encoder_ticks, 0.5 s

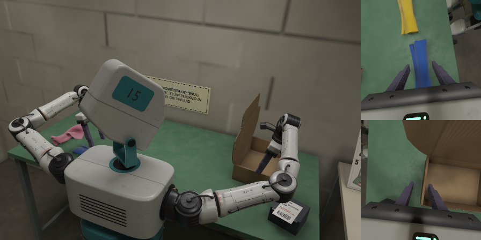R joints 107 59 -87 65 -73 105 -72, 510 -413 123, 2 28 -96, 99 -12 -1, 49. L joints 112 75 -92 98 -68 102 -65, 409 371 100, -1 -24 -97, -100 5 0, 75. Torso joints 215. Camera -617 -439 901, 83 31 -47, 37 -93 5
3261,2717,1060,2784,1219,3248,1229,49,3323,2896,996,3162,1274,3209,1311,75,215

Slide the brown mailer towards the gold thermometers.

3256,2689,1059,2740,1207,3242,1211,49,3322,2899,996,3164,1273,3208,1310,75,215
